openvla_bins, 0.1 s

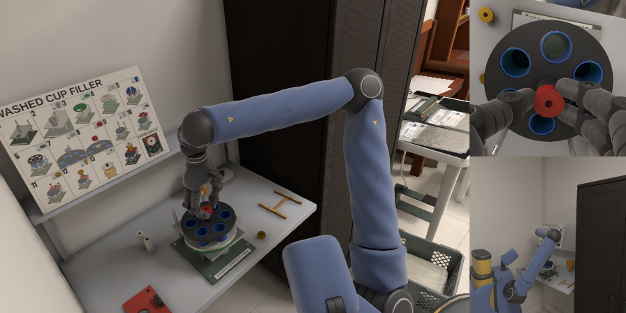R -87 161 979, 10 84 54, -64 47 -61, 21, tips 0 -24 176, 15 18 177, -15 21 178. Base. Camera 838, -10 -84 -54

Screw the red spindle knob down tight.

128 129 128 130 156 145 10 128 128 128 128 128 128 128 128 128 128 128 128
